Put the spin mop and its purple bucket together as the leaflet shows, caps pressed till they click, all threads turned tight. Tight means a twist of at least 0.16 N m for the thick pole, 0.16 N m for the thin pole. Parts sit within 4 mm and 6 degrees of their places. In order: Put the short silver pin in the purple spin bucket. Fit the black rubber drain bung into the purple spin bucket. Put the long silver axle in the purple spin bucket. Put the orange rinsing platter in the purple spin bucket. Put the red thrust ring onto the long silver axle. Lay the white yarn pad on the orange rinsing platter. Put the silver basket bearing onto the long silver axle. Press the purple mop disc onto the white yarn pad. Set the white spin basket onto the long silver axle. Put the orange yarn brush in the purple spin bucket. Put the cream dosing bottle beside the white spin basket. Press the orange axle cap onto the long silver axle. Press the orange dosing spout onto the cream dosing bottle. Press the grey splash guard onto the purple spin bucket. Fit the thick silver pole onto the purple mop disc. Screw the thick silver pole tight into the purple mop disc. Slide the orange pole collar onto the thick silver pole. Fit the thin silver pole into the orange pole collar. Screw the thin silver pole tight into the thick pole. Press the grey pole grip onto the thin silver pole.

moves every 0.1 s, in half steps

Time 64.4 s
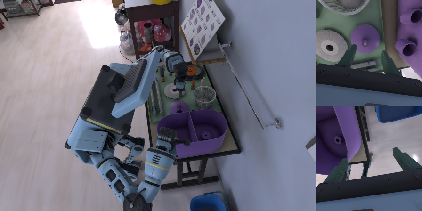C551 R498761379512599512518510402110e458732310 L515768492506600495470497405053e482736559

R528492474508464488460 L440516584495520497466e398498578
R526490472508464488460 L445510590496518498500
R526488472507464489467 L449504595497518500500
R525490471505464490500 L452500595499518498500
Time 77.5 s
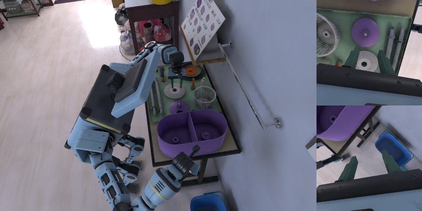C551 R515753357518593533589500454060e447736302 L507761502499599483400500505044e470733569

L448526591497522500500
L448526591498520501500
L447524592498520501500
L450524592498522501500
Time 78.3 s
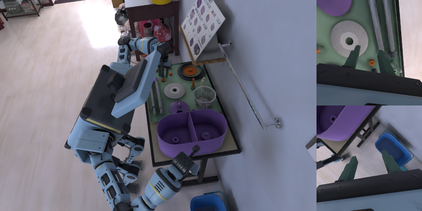C551 R515753357518593533589500454060e447736302 L485772542493598482407500536044e421728582

L451528594501522502500
L451530591501520502500
L454532591502520499500
L454536591502522499500e442500486
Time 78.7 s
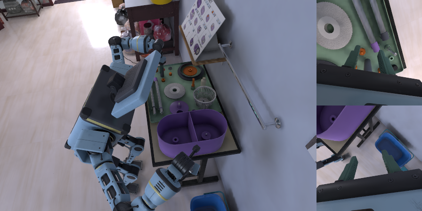C551 R515753357518593533589500454060e447736302 L474779562491598483414500550044e404725580

L453538590502520499500
L451540588502518499500
L453544587503512500500
L454546586
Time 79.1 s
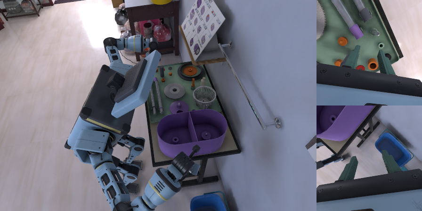C551 R515753357518593533589500454060e447736302 L464789581489598485420500560044e395725577

L456548584e478510492
L456548581
L461546569
L469540553
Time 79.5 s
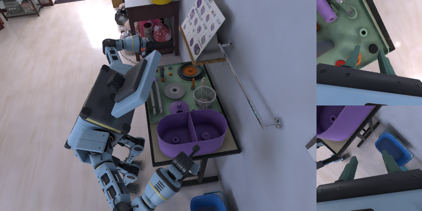C551 R515753357518593533589500454060e447736302 L455799597489598485420500560044e392727576

L483524530
hold
L500500500
hold
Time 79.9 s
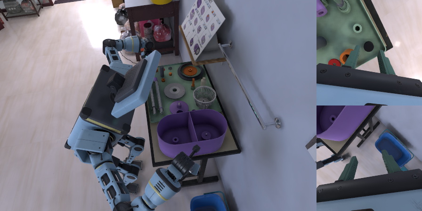C551 R515753357518593533589500454060e447736302 L453801600489598486420500560044e392727576

L500504500
L500522497
L500538494
L499536496
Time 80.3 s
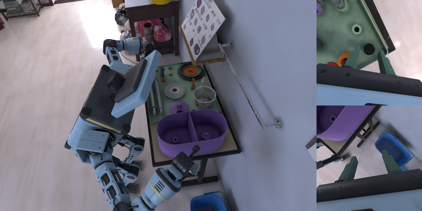C551 R515753357518593533589500454060e447736302 L453806599489598485420500560044e392728576

L499524498502500499500
L499512498
hold
hold
L500498500500500500460
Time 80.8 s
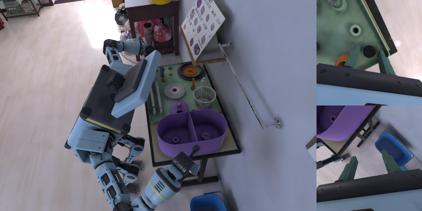C551 R515753357518593533589500454060e447736302 L453809599490599486420500560044e392728576

L500500500500500500460
L500500500500500500460
L500500500500500500472
hold
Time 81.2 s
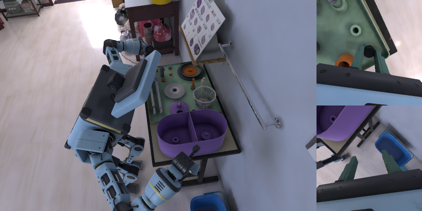C551 R515753357517593533589500454060e447736302 L453809599490599486420500560026e392728576

hold
L505468490e492502496
L512436477
L524424457
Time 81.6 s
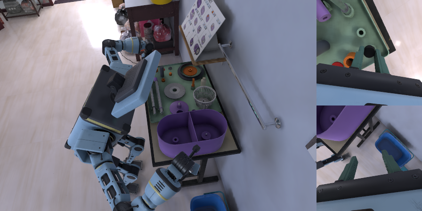C551 R515753357517593533589500454060e447736302 L455800595490599487420500559025e391728575

L534426438
L539432425
L542438420e519496507
L544444416e525502511
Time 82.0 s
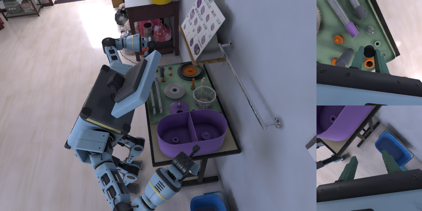C551 R515753357518593533589500454060e447736302 L463785579490599487420500560025e392725576

L546448414497498500500e534502513
L546454412497494500500e541504515
L547460410497492500500
L549466409497492500500
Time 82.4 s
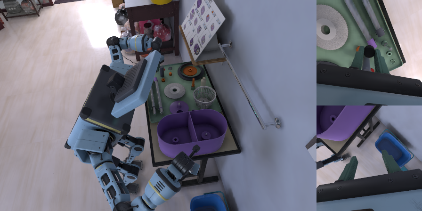C551 R515753357518593533589500454060e447736302 L474775560491598485417500556025e401725579

L551472405494490500500
L551474405494488500500
L551478405497488500500
L549480403499490498500
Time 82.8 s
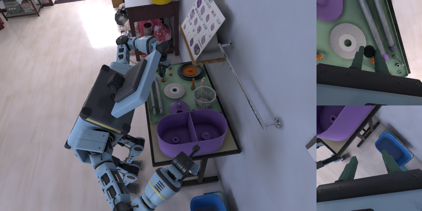C551 R515753357517593533589500454060e447736302 L485769539492598483413502549025e418726582

L549482403497490500500
L551482402497488500500
L552484404497488500500
L552482404499488498500
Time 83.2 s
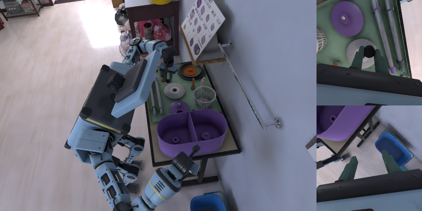C551 R515753357517593533589500454060e447736302 L496765518494598481409502542025e442731580

L551482405499488498500
L551480405499488498500e610512457
L554480405497488500500
L554480405499488498500
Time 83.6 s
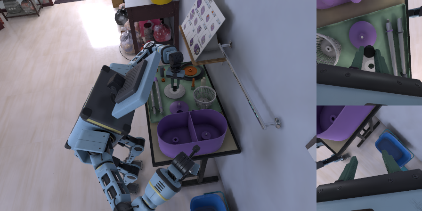C551 R515753357517593533589500454060e448737302 L507761497496598480406503533025e467734570

L552484404499488498500
L552488404500486500500
L554492405500486500500
L554496405499488498500
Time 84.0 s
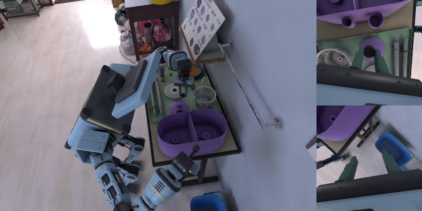C551 R515753357517593533589500454060e448736302 L519758476498598480403503524025e487734554

L555500407499488498500
L555506407500486500500e554492412
L556510405500486500500e546490414
L556514405500486500500
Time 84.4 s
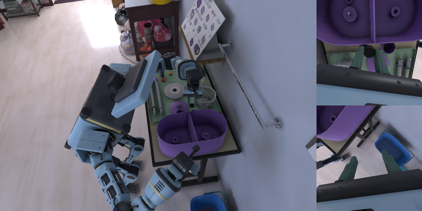C551 R515753357517593533589500454060e447736302 L531760455499598480401502514025e500733534

L553520408500486500500
L555526410500486500500
L553536411500486500500
L551546415500484500500
